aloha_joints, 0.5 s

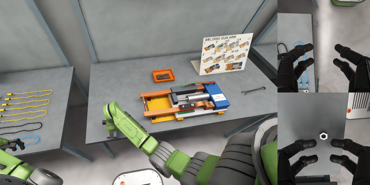R joints -39 5 20 70 153 108 8, 416 113 14, 1 17 -99, -100 5 0, 26, tips 19 -21 131, 18 21 131, -18 20 130, -18 -20 131. L joints 56 -16 66 62 60 -148 5, 304 533 165, 0 0 -100, -100 -1 0, 45, tips 19 31 146, 18 -31 146, -18 -31 147, -18 31 146. Torso joints 820. Base. Head -9 54. Camera 104 -9 825, 57 -9 -81, -15 -99 0
[0.985, -0.280, 1.156, 1.090, 1.054, -2.584, 0.079, 0.36, 0.019, 0.031, 0.146, 0.018, -0.031, 0.146, -0.018, -0.031, 0.147, -0.018, 0.031, 0.146, -0.676, 0.087, 0.351, 1.226, 2.668, 1.878, 0.131, 0.21, 0.019, -0.021, 0.131, 0.018, 0.021, 0.131, -0.018, 0.020, 0.130, -0.018, -0.020, 0.131, 0.820, 0.000, 0.000, 0.000, -0.151, 0.949]

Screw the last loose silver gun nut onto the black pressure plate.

[0.985, -0.280, 1.156, 1.090, 1.054, -2.584, 0.079, 0.36, 0.019, 0.031, 0.146, 0.018, -0.032, 0.146, -0.018, -0.031, 0.147, -0.018, 0.031, 0.146, -0.673, 0.114, 0.300, 1.172, 2.720, 1.782, 0.112, 0.20, 0.019, -0.022, 0.130, 0.018, 0.021, 0.130, -0.018, 0.020, 0.130, -0.018, -0.020, 0.130, 0.820, 0.000, 0.000, 0.000, -0.151, 0.949]
